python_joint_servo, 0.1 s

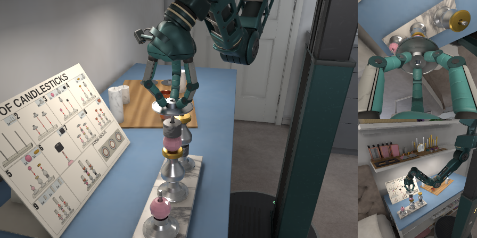R joints -73 38 98 -24 -101 -154, 267 470 1037, 0 1 -100, -82 -57 0, 26, tips 0 -21 152, 19 11 152, -19 11 152. Torso joints 716. Base. Camera 112 1040 1285, 21 -87 -45, -97 -24 1
arm.servo_j([-1.278, 0.668, 1.702, -0.418, -1.764, -2.680])
arm.gripper.move(0.026)
arm.move_thumb(0.000, -0.021, 0.152)
arm.move_index(0.019, 0.011, 0.152)
arm.move_middle(-0.019, 0.011, 0.152)
torso.move(0.716)
base.move(0.000, 0.000, 0.000)

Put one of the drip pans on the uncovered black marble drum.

arm.servo_j([-1.276, 0.657, 1.700, -0.411, -1.750, -2.682])
arm.gripper.move(0.012)
arm.move_thumb(0.000, -0.008, 0.146)
arm.move_index(0.003, 0.002, 0.144)
arm.move_middle(-0.003, 0.002, 0.144)
